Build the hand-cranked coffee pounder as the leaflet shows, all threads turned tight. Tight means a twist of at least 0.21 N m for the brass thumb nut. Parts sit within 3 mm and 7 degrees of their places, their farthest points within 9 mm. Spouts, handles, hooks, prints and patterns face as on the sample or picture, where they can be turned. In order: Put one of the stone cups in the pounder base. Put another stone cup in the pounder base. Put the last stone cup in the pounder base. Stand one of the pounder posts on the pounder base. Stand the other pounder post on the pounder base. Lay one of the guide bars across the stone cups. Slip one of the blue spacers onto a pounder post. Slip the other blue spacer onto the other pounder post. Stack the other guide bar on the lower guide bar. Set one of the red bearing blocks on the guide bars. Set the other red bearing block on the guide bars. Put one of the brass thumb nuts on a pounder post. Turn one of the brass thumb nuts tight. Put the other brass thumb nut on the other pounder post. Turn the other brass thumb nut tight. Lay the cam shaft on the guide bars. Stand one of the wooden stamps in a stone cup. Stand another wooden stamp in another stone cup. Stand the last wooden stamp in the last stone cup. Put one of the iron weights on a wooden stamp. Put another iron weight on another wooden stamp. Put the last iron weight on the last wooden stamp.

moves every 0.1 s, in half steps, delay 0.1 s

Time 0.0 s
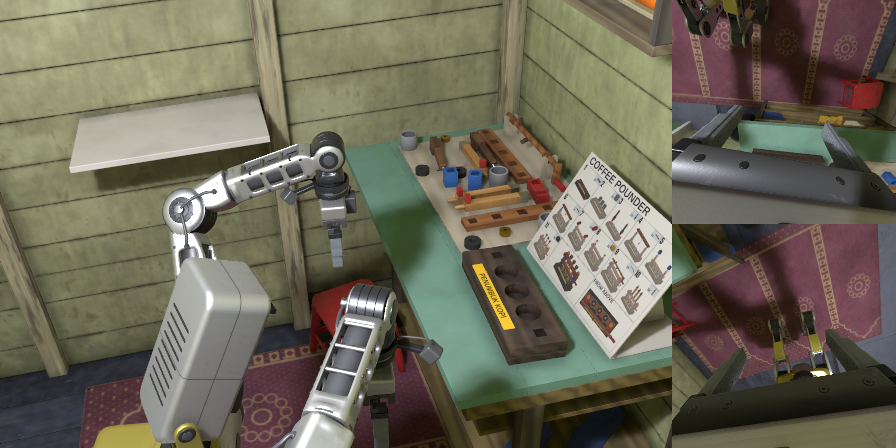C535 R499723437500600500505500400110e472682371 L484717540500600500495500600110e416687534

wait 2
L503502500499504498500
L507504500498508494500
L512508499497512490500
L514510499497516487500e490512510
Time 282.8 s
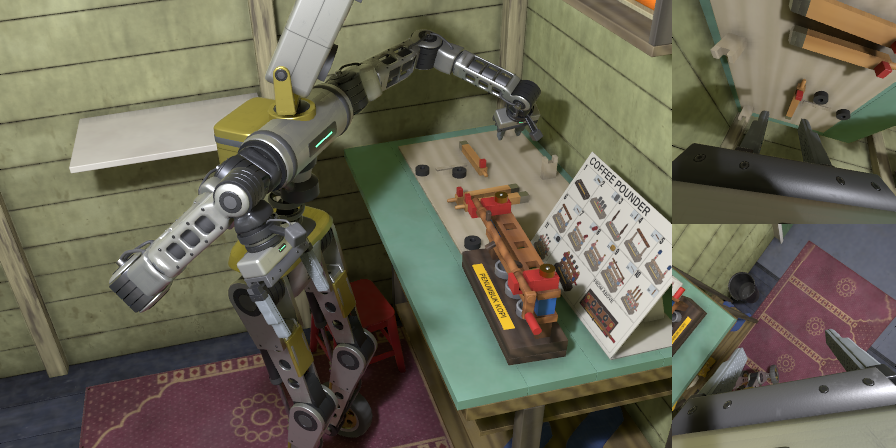C535 R473690462537591479452500412110e402690487 L603748703496581558402508482042e544680702

L456564584502498509500
L463560569502500509500
L471556550500500507500
L482548529
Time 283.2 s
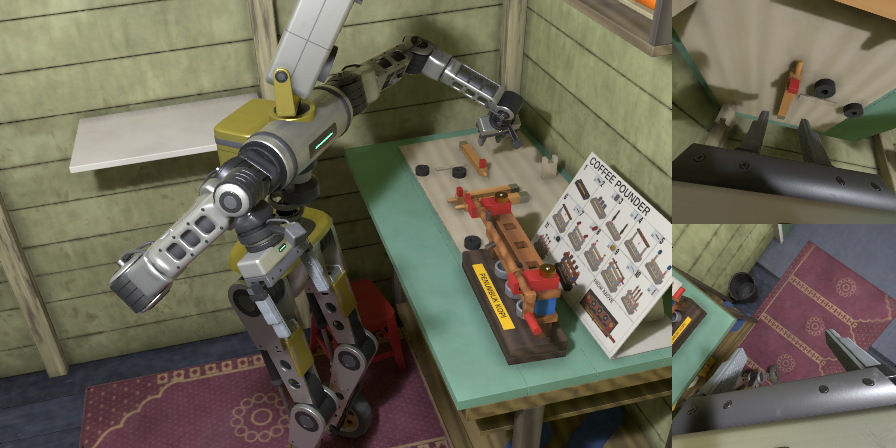C535 R473690462537591479452500412110e402690487 L594763722490580559402502481042e538685707

L493540510
L500532503500500500500
L500522500
L500512500
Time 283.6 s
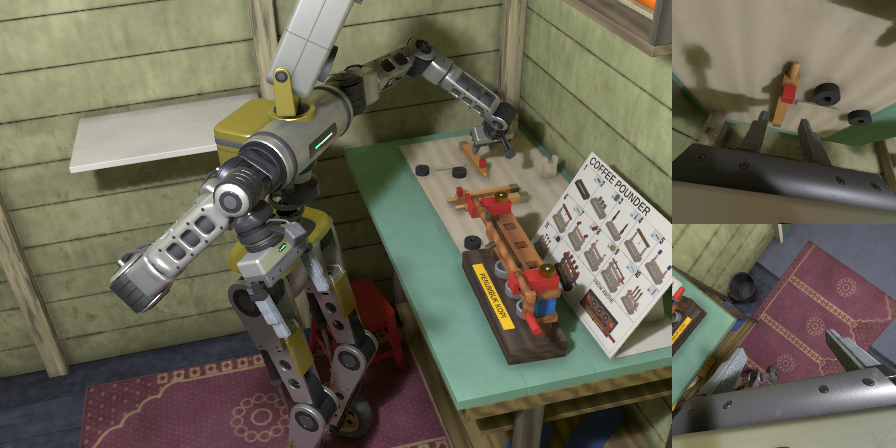C535 R473690462537591479452500412110e402690487 L591772726488580559402500481042e541686706

hold
hold
hold
L499510498
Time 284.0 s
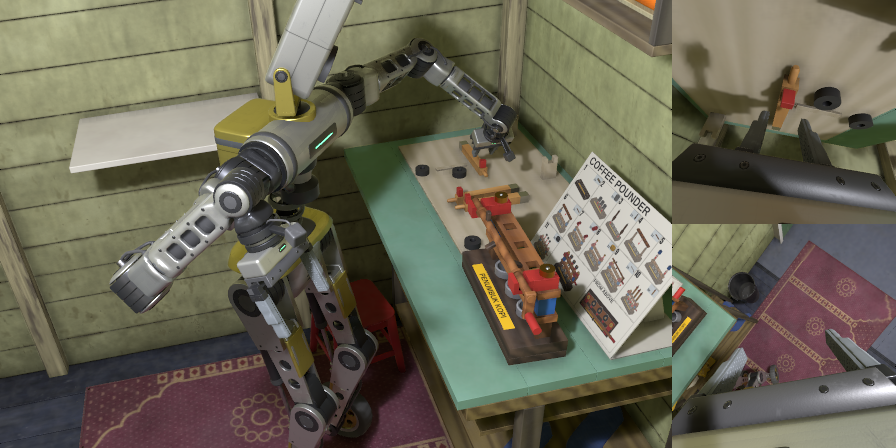C535 R473690462537591479452500412110e402690487 L591774726488580559402500480042e541687705

L499522498
L502534499
L502544499e518522481
L502548499e517530482
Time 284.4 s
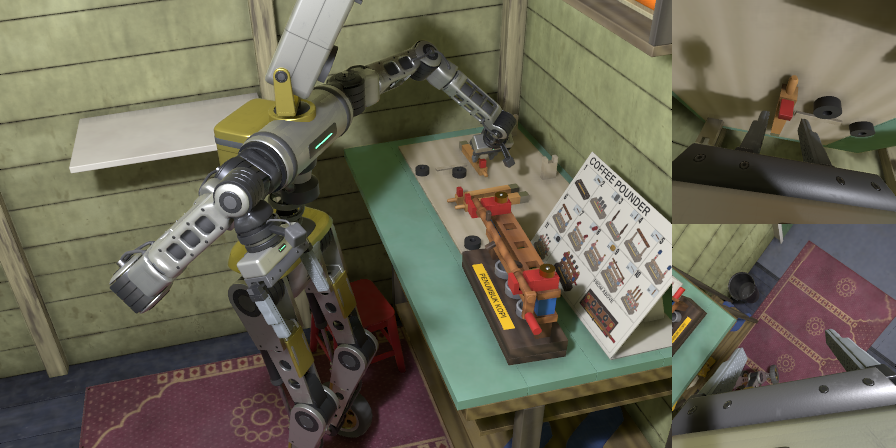C535 R473690462537591479452500412110e402690487 L591779726488580559402500481042e544688703

L497544500e513528485
L500528500e505518491
L500516500
hold
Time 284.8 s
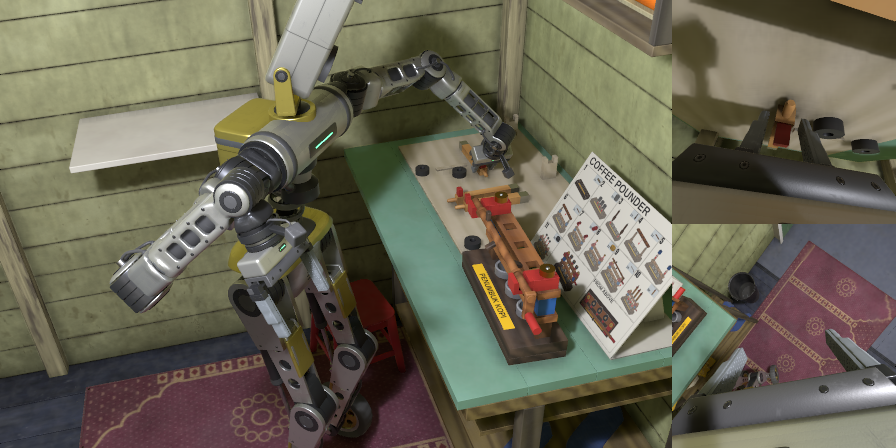C535 R473690462537591479452500412110e402690487 L591787725488580559402500480042e546693700

hold
L502500499500500500460
L500500500500500500460
L500500500500500500467
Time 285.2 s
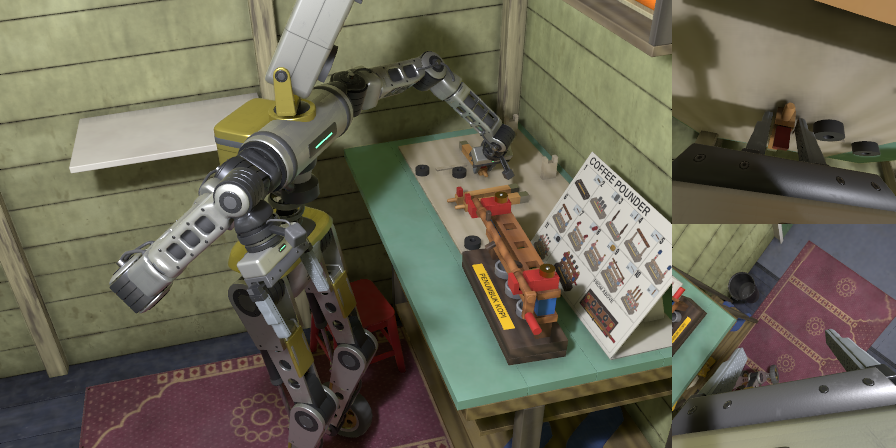C535 R473690462537591479452500412110e402690487 L591788725488580559402500480023e547694699

hold
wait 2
L502488499
L504472495499500498500
L511450484499498496500
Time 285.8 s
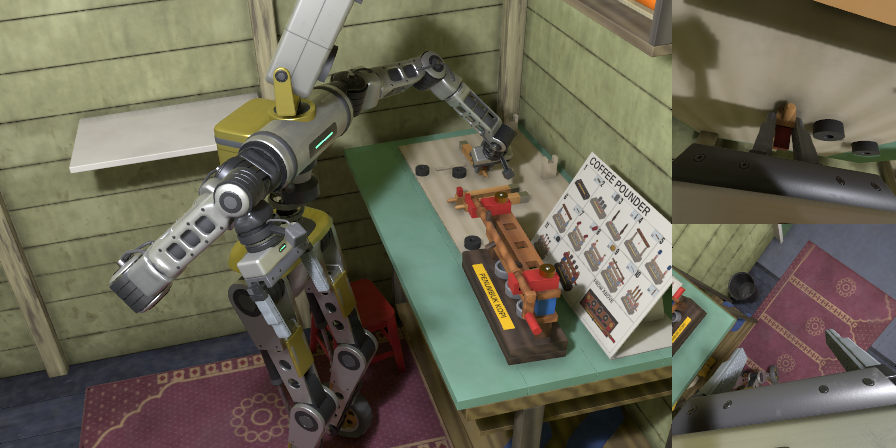C535 R473690462537591479452500412110e402690487 L591788725488580559402500480023e546693700

L520432470501496492500
L532420450500492487500
L541414438499490483500
L545410430499490483500
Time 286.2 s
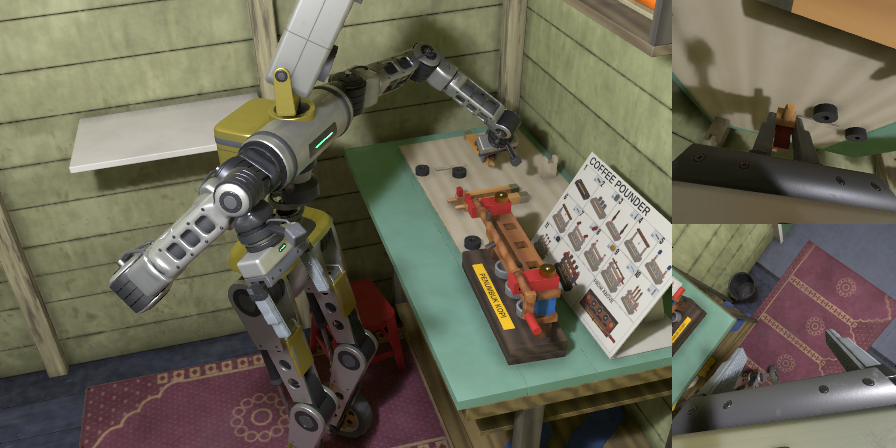C535 R473690462537591479452500412110e402690487 L595776720491581558402505478023e543689703

L544410426498490481500
L543410421497490480500
L541408423497490480500
L540408424498490481500
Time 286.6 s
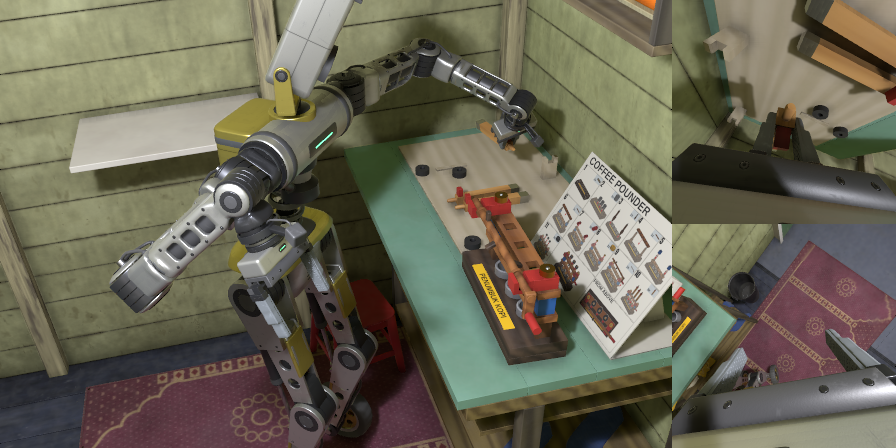C535 R473690462537591479452500412110e402690487 L604756704498583556406518470023e545685702

L537408421498490481500
L535408420497490480500e529472465
L532408420496490478500
L530410418494488479500
